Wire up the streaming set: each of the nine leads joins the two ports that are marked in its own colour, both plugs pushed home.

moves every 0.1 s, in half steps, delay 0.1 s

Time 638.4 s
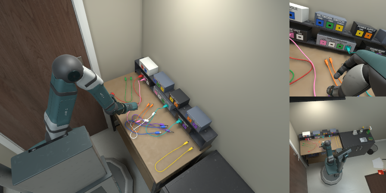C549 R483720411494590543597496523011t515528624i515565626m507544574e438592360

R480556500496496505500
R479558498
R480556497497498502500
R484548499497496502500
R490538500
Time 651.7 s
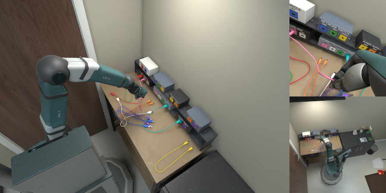C549 R494696417474596514593521532000t514541625i517550625m507545565e429587351

hold
hold
hold
hold
hold
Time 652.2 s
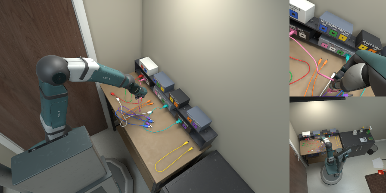C549 R494696417474596514593521532000t514541625i517550625m507545565e429587351

hold
hold
hold
hold
hold
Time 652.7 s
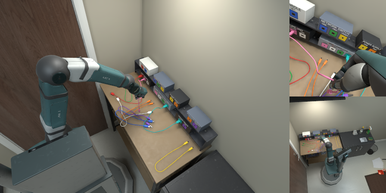C549 R494696417474596514593521532000t514541625i517550625m507545565e429587351

R499504486500502500500
R498508471500506500500
R496514465498506501500
R497520462497506502500
R498528467498506504500
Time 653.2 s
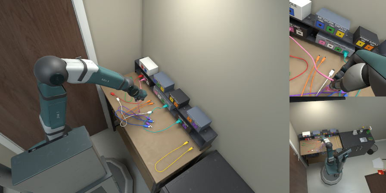C549 R493699410474595514594522528000t514541625i517550625m507545565e428586350

R497534472496506505500
R497536480496504505500
R496536485495502504500
R497530492497500502500
R496522498497500502500
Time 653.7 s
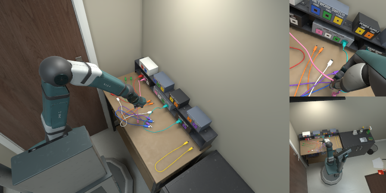C549 R492708405470595512593526524000t514541625i517550625m507545565e433588352

R492524503498498501500
R487528510498496501500
R480536513498496504500
R473542518498496504500
R470542520498494504500
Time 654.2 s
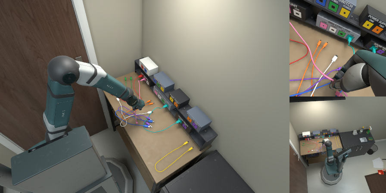C549 R489716407468594510592529526000t514541625i517550625m507545565e437591357

R466540521498494504500
R464538522499496506500
R462536523499496506500
R461534525498494504500
R459532526498494504500t502512497i502492497
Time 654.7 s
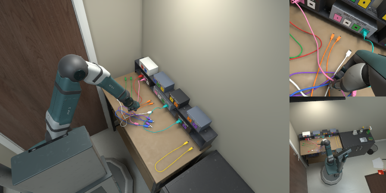C549 R479727412463593506589534530000t514541625i517550625m507545565e440595365

R459530526500494503500t501511497i501492497
R459528526500494503500
R461526525500494503500t501511497
R465522524500496503500
R470516520500496503500
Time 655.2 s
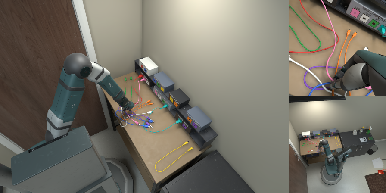C549 R469734419460591503586537535000t514541626i517550625m507545565e440598373

R476510515
Rt501504498i500499499m500499502
Rt501492500i498513502m500499506
R498500501t501484499i498519501m500500506
Rt501483499i498524501m499500506
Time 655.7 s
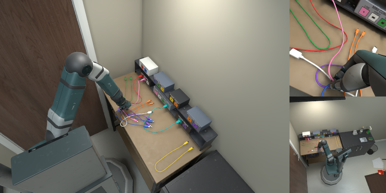C549 R465736421459591503585538536000t514537626i516553626m507544569e440599375

Ri499515499m499500505
Rt500495499i500505498m500500502
Rm500500501
hold
hold
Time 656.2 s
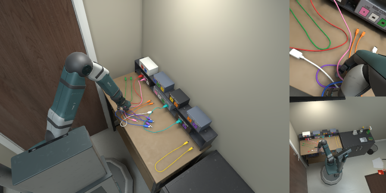C549 R465736421459591503585538536018t515524624i515570625m506544574e440599375

hold
R500494500
R500486500
R504474502
R506462505
R510446507
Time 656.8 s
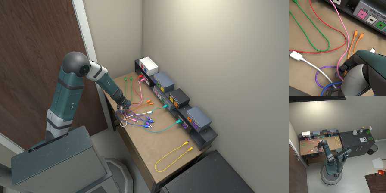C549 R466731422459591503585537536018t515523624i515570625m506544574e437596371

R513434508
R517430510498502501500
R518436511
R510460507500502500500
R504486502
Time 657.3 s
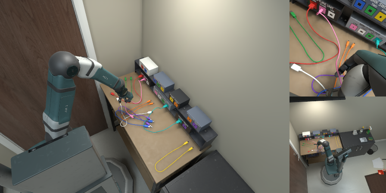C549 R469715424459591503586538535019t515523624i515570625m506544574e432591363

hold
hold
hold
hold
hold
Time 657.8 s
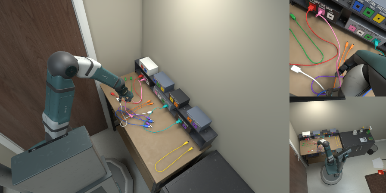C549 R469715424459591503586538535019t515523624i515570625m506544574e432591363

hold
Ri500501501
Rt500494501i500507502m500500507
Rt500483502i500519502m499505525
Rt500472501i503528500m498529545
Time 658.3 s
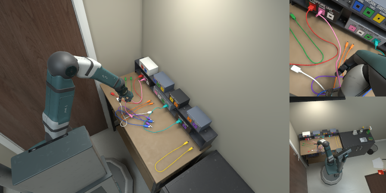C549 R469715424459591503586538535029t515517625i515579627m506543583e432591363

Rt500471498i504526497m496552542
Rt500480497i506517497m499552525
Rm501536506
Rm501518500
hold
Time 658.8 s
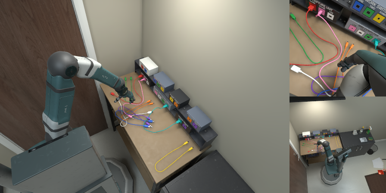C549 R469715424459591503586538535096t515488623i521604625m504605625e432591363

R500498500
R504484499
R510470500500502500500
R514456499500504500500
R514448499500504500500
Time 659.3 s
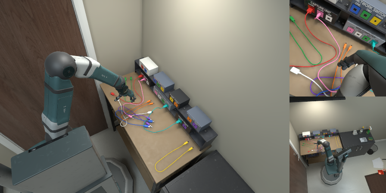C549 R471709424459591504586538534096t515488623i521604625m504606625e430589360

R516446498500504500500
R516448498
R514452499500502500500
R512460499500502500500
R507478500
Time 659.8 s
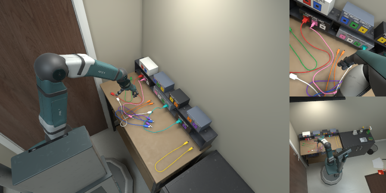C549 R475696424459591505587537531096t515488623i521604625m504606625e426586354

R503494500
hold
R500500500
hold
Ri499502499m500493500
Ri497501499m500467494
